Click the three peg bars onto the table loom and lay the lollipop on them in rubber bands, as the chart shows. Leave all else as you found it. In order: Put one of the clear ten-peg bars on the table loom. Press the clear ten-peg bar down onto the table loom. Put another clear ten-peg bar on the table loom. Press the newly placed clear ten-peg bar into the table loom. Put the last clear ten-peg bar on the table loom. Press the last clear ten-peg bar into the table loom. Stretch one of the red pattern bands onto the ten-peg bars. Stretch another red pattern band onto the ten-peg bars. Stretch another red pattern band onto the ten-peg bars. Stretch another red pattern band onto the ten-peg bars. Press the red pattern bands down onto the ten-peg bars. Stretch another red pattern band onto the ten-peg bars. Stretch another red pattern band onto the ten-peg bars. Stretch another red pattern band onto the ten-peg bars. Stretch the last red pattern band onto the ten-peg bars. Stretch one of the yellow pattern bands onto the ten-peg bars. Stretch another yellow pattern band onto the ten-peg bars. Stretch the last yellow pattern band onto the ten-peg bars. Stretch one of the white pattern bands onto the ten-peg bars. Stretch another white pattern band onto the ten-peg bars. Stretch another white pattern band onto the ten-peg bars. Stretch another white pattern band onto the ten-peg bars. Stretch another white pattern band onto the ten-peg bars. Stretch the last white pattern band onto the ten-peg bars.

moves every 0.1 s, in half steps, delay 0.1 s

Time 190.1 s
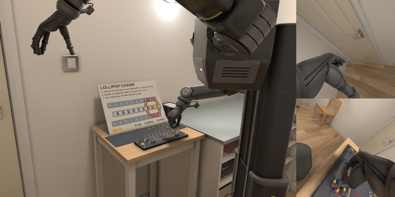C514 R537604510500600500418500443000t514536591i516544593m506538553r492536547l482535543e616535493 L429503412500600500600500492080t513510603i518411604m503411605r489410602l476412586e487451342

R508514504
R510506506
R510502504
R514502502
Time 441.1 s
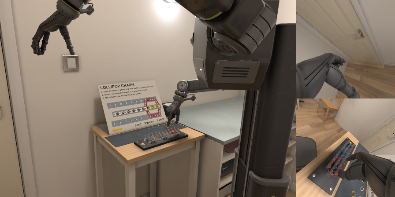C514 R538598522511599508419513444026t521524606i516591603m505534558r492532552l482532547e614532503 L429503412500600500600500492080t513510603i518411604m503411605r489410602l476412586e487451342

Rt494476496i498499500m500502504
Rt497490497r500500501l500501501
hold
R502500502t499506501i499496501r500501502
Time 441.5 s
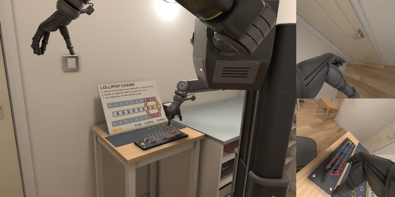C514 R538598522511599508419513444059t513490603i513587605m505536562r492533554l482532549e614532503 L429503412500600500600500492080t513510603i518411604m503411605r489410602l476412586e487451342

R500502514498498500500t500510499i500491497
R497504532496496502500t500514493i500488491
R491510562490490504500t500513487i500490489
R485514590488484506500t500511488i500491488
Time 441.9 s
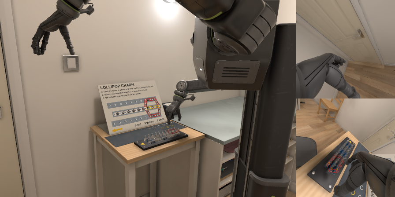C514 R537599525510599506419512442040t513502601i513574600m505536563r492534555l482533550e613532504 L429503412500600500600500492080t513510603i518411604m503411605r489410602l476412586e487451342

R484518606486482506500t500511492i500490493
R482518606486482506500t501510497i501490497e427494585
R483520594488484506500t501510499i501491499e427484583
R487522578490488506500t501511500i501488500e433478573
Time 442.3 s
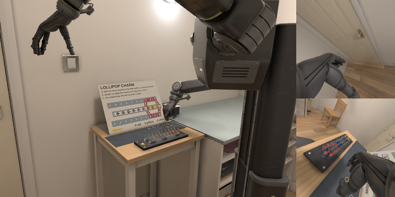C514 R534602542507600498425504433022t513515591i513563592m505536563r492534556l482533550e603533516 L429503412500600500600500492080t513510603i518411604m503411605r489410602l476412586e487451342

R491530558i501495500e441484555
R495538542498496502500i501495500e449492541
R498536528t500504500i500497500
R500528516t499494499i500497499m500500499
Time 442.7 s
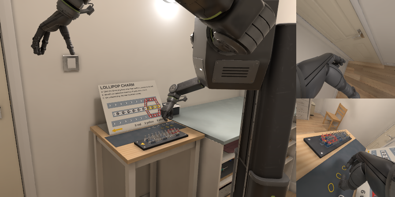C514 R532608552505600494429499430009t514525591i515555592m505536563r492534556l482533550e592530526 L429503412500600500600500492080t513510603i518411604m503411605r489410602l476412586e487451342

R500516506t500498498i501494498m500500497r500500498l500500498
Rt500501500i500499500m499500500r499500500l500500501
Rt501503500m500500501l500500501
Rt501503501r500500501
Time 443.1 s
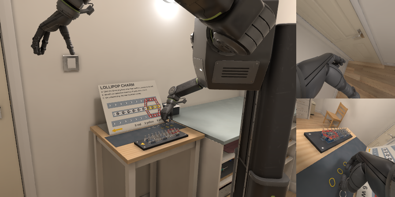C514 R532611553505600495429500430007t514524590i515551591m505536561r492534555l482533549e589532528 L429503412500600500600500492080t513510603i518411604m503411605r489410602l476412586e487451342

R502498498t500500499i500499499
Rt501502498i501496498m500500498r500500498l500500498
Rt500500499i500499500m499500500r500501500l501500500
Rt500503500i500498500m500500499r500500499l500500499
Rt500500501i500503501m500500501r500500501l500500501
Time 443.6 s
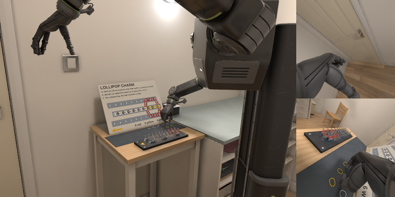C514 R532611553505600495429500430004t515526589i515550591m505536561r492534555l482533550e589532528 L429503412500600500600500492080t513510603i518411604m503411605r489410602l476412586e487451342

Ri500502501
hold
hold
R502508496500496500500t500503501i500497500
R502516494500492500500t500502500i500498499e484500508
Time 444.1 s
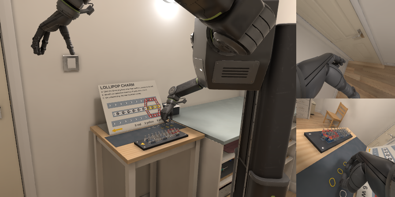C514 R532611553505600495429500430005t515526590i515552592m505536562r492534555l482533550e589532528 L429503412500600500600500492080t513510603i518411604m503411605r489410602l476412586e487451342

R502526492500488500500t500504499i500496498m500500498r500500498l501500498e478500510
R502528492502488500500t500499500i500499500m500500501r500500501l501500500e476502510
R502528494t500502499i500497499m500501500r500500499l500500499e478506504
R502522496t500500501i500500501m500500501r500500501l500500501
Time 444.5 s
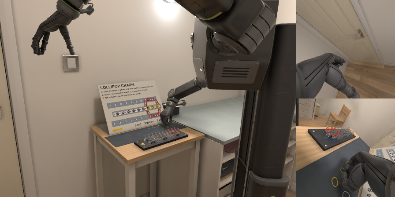C514 R532615552505600495433500426001t515529590i515549591m505536561r492534555l482533549e586532529 L429503412500600500600500492080t513510603i518411604m503411605r489410602l476412586e487451342

Rt500501500i500499500
Rt500503499i500497499m500500498r500500499l500500499
R502500498t500501500i500500501m500500501r500500501l500500501
hold
Ri500502501r500500501l500500501
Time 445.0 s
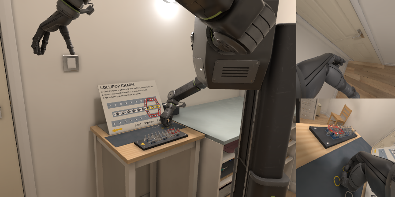C514 R532618552505600496434500425000t515531590i515547591m505536561r492534555l482533550e584533529 L429503412500600500600500492080t513510603i518411604m503411605r489410602l476412586e487451342

Ri500501500
Rt500504501i501495500
Rt500504500
Rt500504500
Rt500504500i500495499
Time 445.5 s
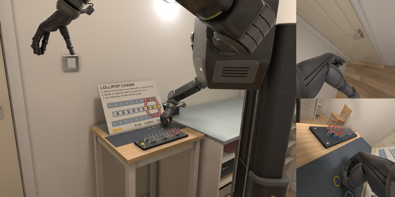C514 R532618552505600496434500425000t515533591i516545592m505536563r492534556l482533550e584533529 L429503412500600500600500492080t513510603i518411604m503411605r489410602l476412586e487451342

Rt500504500i500495499
Rt500504499
Rt500505499i500499499
Rt500502498i500498498
Rt501505497i501495497m500500498r500500498l501500499
Ri502494496m500500497l501500498
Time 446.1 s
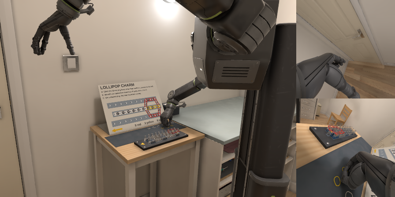C514 R532618552505600496434500425000t514535591i516543592m505536563r492534556l482533550e584533529 L429503412500600500600500492080t513510603i518411604m503411605r489410602l476412586e487451342

Rt501505497i501494496r500500497
Rm500500497l501500498
Rm500500497r500500498l500500498
Rr500500498l500500498
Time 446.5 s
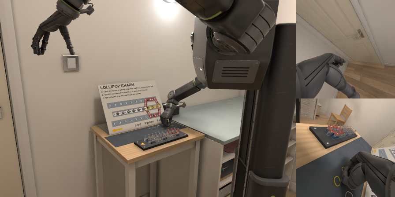C514 R532618552505600496434500425000t514535591i516543592m505536559r492534553l483533548e584533529 L429503412500600500600500492080t513510603i518411604m503411605r489410602l476412586e487451342

R500494498m500500497r500500498l500500498
R500490498r500500498l500500498
R498486496m500500498r500500498
R496484492m500501498r500501498l500501498
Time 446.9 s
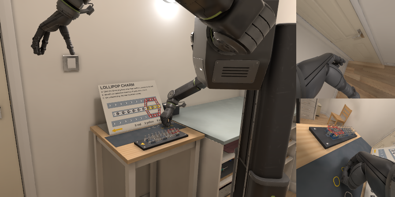C514 R532617552505600496434500425000t514535591i516543592m506537556r492533551l482533546e584532529 L429503412500600500600500492080t513510603i518411604m503411605r489410602l476412586e487451342

R494486490
R494490488
R494492488r500501499l500501499
R494496490
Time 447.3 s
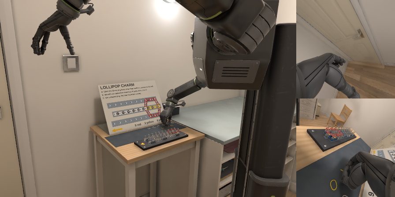C514 R531615551505600496434500425000t514535591i516543592m506538554r492534549l482534544e586531529 L429503412500600500600500492080t513510603i518411604m503411605r489410602l476412586e487451342

R496500492
R498504494r499501500
R500504496
hold
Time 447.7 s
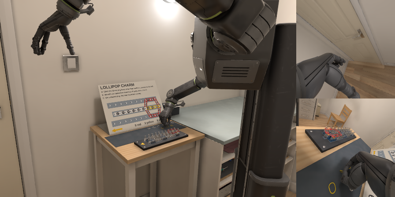C514 R530615550505600496434500425000t514535591i516543592m506538554r492535548l482535543e586532529 L429503412500600500600500492080t513510603i518411604m503411605r489410602l476412586e487451342

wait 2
Ri501495497
Rt501503498i501498498m500500502r500500502l500500501
Rt500499499i500502499m500497504r501498503l500499503
Rt500497500i499504500m500499504r500498506l501498506
Ri499505500m500500505r500499505
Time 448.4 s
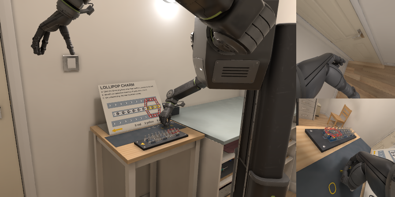C514 R530616550505600496434500425000t515534590i516544591m506536557r492535551l482534545e586532529 L429503412500600500600500492080t513510603i518411604m503411605r489410602l476412586e487451342

Ri499503500m500500503
Rt500499500i500501500m500499503r500500502
Rm500500502l500500501
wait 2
Rt500504500i500496500
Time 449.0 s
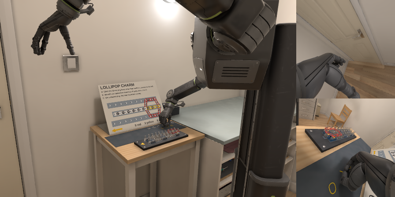C514 R530616550505600496434500425000t514532591i516547592m506536562r492534556l482533550e586532529 L429503412500600500600500492080t513510603i518411604m503411605r489410602l476412586e487451342

Rt500505500i500495500
Ri501495500
Rt500505500i501495499
Rt500505499i501495498
Rt500505499i501495498
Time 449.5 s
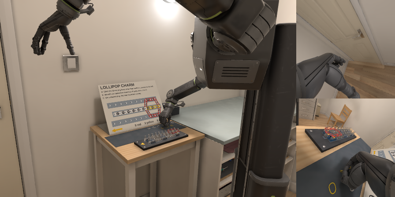C514 R530616550505600496434500425000t514536592i516544593m506536562r492534556l482533550e586532529 L429503412500600500600500492080t513510603i518411604m503411605r489410602l476412586e487451342

Rt501503498i501496497
Rt501506496i501493495m500500498r500500498l500500498
Rt501507495i501492494m500500497l501500498
R502494498r500500497
R502490498m500500497l501500498
R502482498m500500497r500500498
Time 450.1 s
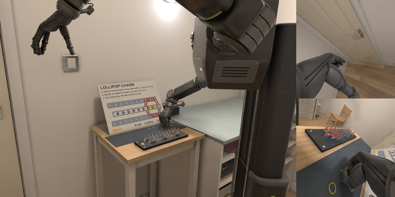C514 R530616550505600496434500425000t514536592i516544593m506536560r492534554l483533548e586532529 L429503412500600500600500492080t513510603i518411604m503411605r489410602l476412586e487451342

R502476498r500500498l500500498
R502472498m500500497r500500498l500500498
R502470498r500500498
R502474498m500500497r500500498l500500498
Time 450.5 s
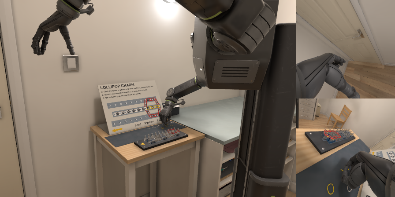C514 R530612550505600496434500425000t514536592i516544593m506536556r492534551l482533546e588530529 L429503412500600500600500492080t513510603i518411604m503411605r489410602l476412586e487451342

R502480498r500500498
R502488498m500501498r500501498l500501498
hold
Rr500501499
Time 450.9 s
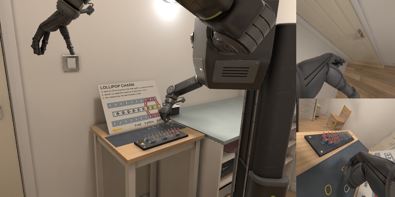C514 R530609550505600496434500425000t514536592i516544593m506537554r492534549l482533544e589528530 L429503412500600500600500492080t513510603i518411604m503411605r489410602l476412586e487451342

Rr500501499l500501499
hold
hold
Rr500501499l500501500
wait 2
R498506494
R496516492
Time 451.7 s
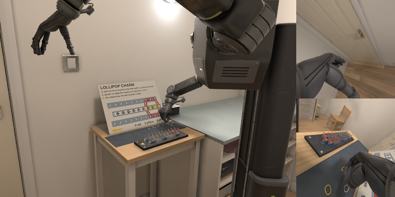C514 R530609550505600496434500425000t514536592i516544593m506537553r492536547l482535543e589528530 L429503412500600500600500492080t513510603i518411604m503411605r489410602l476412586e487451342

R494522488
R494524490
R498520494
R504518502
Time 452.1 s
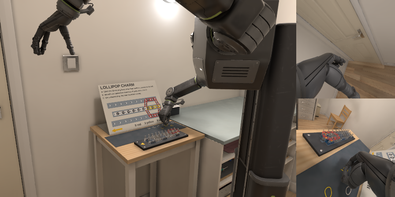C514 R529613548505600496434500425000t514536592i516544593m506537553r492536547l482535543e588530529 L429503412500600500600500492080t513510603i518411604m503411605r489410602l476412586e487451342

R508514506
R510514508
R510512508
R510510506
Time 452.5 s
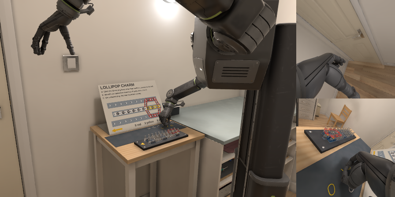C514 R530615550505600496434500425000t514536592i516544593m506537553r492536547l482535543e586532529 L429503412500600500600500492080t513510603i518411604m503411605r489410602l476412586e487451342

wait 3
R502498500
hold
hold
Rt501506496i501493495r499500500
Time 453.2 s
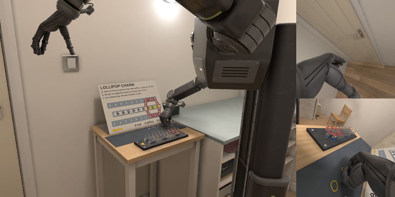C514 R531617551505600496434500425000t514536592i516544593m506537553r492536547l482535543e585533528 L429503412500600500600500492080t513510603i518411604m503411605r489410602l476412586e487451342

Rt500500497i500499497m500499504r500500503l500500501
Rt500493499i499506499m499501506r500498507l500499504
Rt500491499i499508499m499499508l501498504
Ri499508500r500499503l500499503
Rm500499503r500500502l500500502
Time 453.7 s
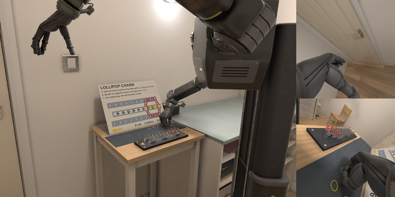C514 R531617551505600496434500425000t514533590i516546591m505537557r492534551l482534545e585533528 L429503412500600500600500492080t513510603i518411604m503411605r489410602l476412586e487451342

Rm500500502r500500502l500500501
Rl500500501
Rl501499503
hold
Rl500500501
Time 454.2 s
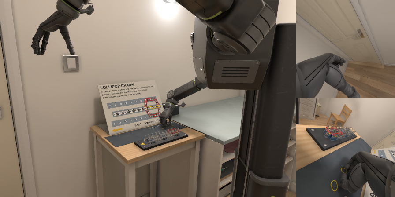C514 R531617551505600496434500425006t514526590i515553591m505536562r492534555l482533548e585533528 L429503412500600500600500492080t513510603i518411604m503411605r489410602l476412586e487451342

R502496498l500500501
R502494498
R502492498
R502488498
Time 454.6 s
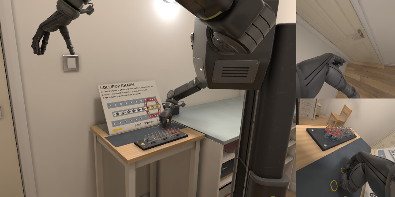C514 R531616551505600496434500425006t514526590i515553591m505536562r492534555l482533550e585532528 L429503412500600500600500492080t513510603i518411604m503411605r489410602l476412586e487451342

R502480498
R502474500l500500499
R504472506
R506476510
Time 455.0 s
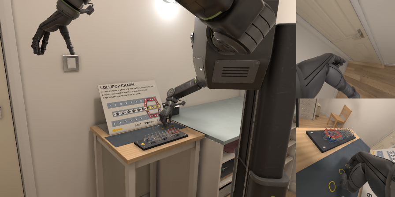C514 R531613551505600496434500425006t514526590i515553591m505536562r492534555l482533550e587531529 L429503412500600500600500492080t513510603i518411604m503411605r489410602l476412586e487451342

R508484514
R508492512
R506498508
R504498502500498500500
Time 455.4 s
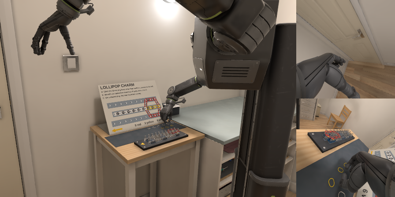C514 R532611553505600496434500425006t514526590i515553591m505536562r492534555l482533550e587529530 L429503412500600500600500492080t513510603i518411604m503411605r489410602l476412586e487451342

hold
R502498498
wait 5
R500504494500498500500t500502500i500498500
R500512492500494500500t501502499i501498499m500500499r500500499
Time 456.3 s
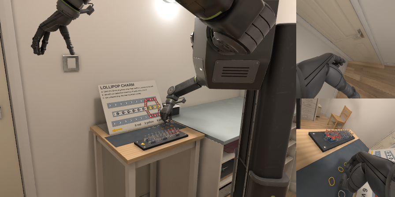C514 R532611553505600496434500425006t514526590i515553591m505536562r492534555l482533550e587529530 L429503412500600500600500492080t513510603i518411604m503411605r489410602l476412586e487451342

R498518488500492500500t500501500i500498500m500501500r499500500
R496522486500490502500i500499500r499500500
R498522488500492502500t500502499i500497499m500500499r500500499l500500499
R498520490t500502501i500498501m500500501r500500501l501500500
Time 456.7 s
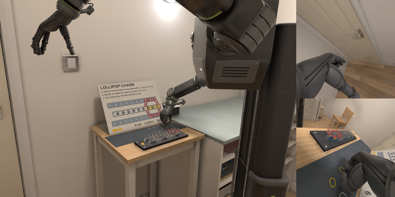C514 R532613552506600496437500422004t515528590i515551591m505537562r491534555l482533550e585531530 L429503412500600500600500492080t513510603i518411604m503411605r489410602l476412586e487451342

R500518494500498500500t500501500i500498500m500499500r501500500
R502514496t500500501i500499501m500500501r500500501l500500501
R502508498t500501500i500498499
R502504498t501503499i501496498m500500498r500500498l500500499
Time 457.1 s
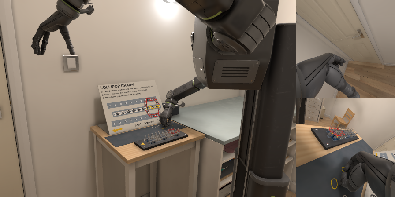C514 R531617551505600495439499421001t514529590i515549592m505536562r492534555l482533550e583533529 L429503412500600500600500492080t513510603i518411604m503411605r489410602l476412586e487451342

Rt500501500i500500501m500501500r500501500l501500500
Ri500501501m500500501r500500501
Rr500500501l500500501
Rm500500501
Rt500504500i500495500
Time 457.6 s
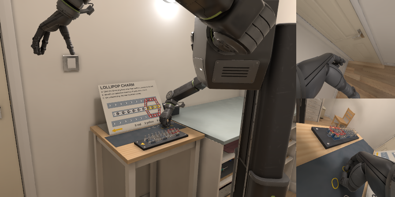C514 R531618551505600495439500421000t515530590i516548592m505536563r492534556l482533550e583534529 L429503412500600500600500492080t513510603i518411604m503411605r489410602l476412586e487451342

hold
Rt500504500
Rt500504500i501495499
hold
Rt500504500i501495499
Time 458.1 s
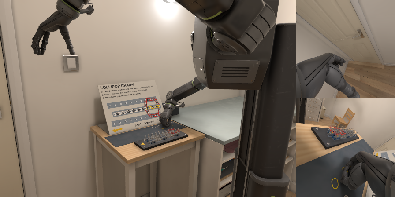C514 R531618551505600495439500421000t514534591i516544592m505536562r492534556l482533550e583534529 L429503412500600500600500492080t513510603i518411604m503411605r489410602l476412586e487451342

Rt500505499
Rt500505499i500499499
Rt500503498i500497498
Rt501505497i501494496m500500497r500500498l500500498
Rl501500498
R502496498t501505497r500500497e502492506
R502490498m500500497l501500498
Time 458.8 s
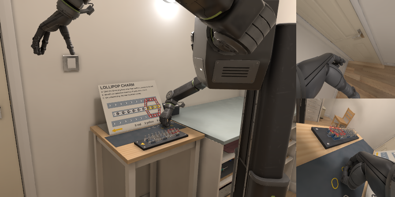C514 R531618551505600495439500421000t515535591i517543592m505537560r492534554l482533549e583534529 L429503412500600500600500492080t513510603i518411604m503411605r489410602l476412586e487451342

R500486494r500500498
R496484492m500500497r500500498l500500498
R496486490m500500497r500500498l500500498
R494488488r500500498
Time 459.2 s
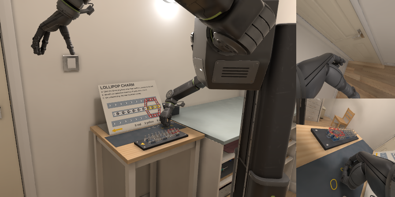C514 R531616551505600496439500421000t515535591i517543592m505537558r492534552l483533547e584532530 L429503412500600500600500492080t513510603i518411604m503411605r489410602l476412586e487451342

R494492488m500500498r500501498l500501498
R494496488m500501498
R496500492m500501499
R498504494r500501499l500501499
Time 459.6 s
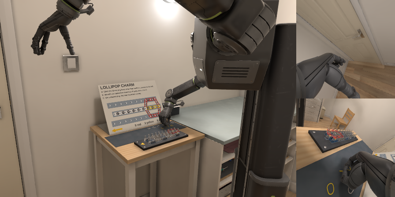C514 R530615549505600496439500421000t515535591i517543592m505537555r492534550l482534545e585531530 L429503412500600500600500492080t513510603i518411604m503411605r489410602l476412586e487451342

hold
hold
R502500498
hold
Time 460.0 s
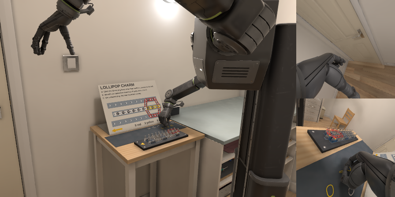C514 R529616548505600495439500421000t515535591i517543592m505538554r492535549l482535544e584532530 L429503412500600500600500492080t513510603i518411604m503411605r489410602l476412586e487451342

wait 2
Rt500504497i500495497
Rt500501498i500499498m500499503r500500502l501499502
Rt500498499i499503499m500499507r500499506l500499502
Rt500497500i499505500l500498505
Rt500497500m500500505l500499504
hold
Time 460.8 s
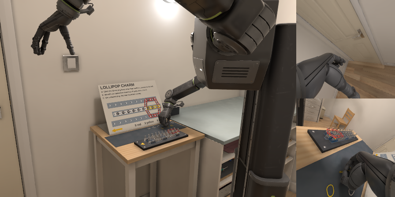C514 R529616548505600495439500421000t515533590i516546592m505536560r492534554l482533547e584532529 L429503412500600500600500492080t513510603i518411604m503411605r489410602l476412586e487451342

Rr500500501
Rm500500501l500500501
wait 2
Rt500505500i501495499
hold
Ri500495499
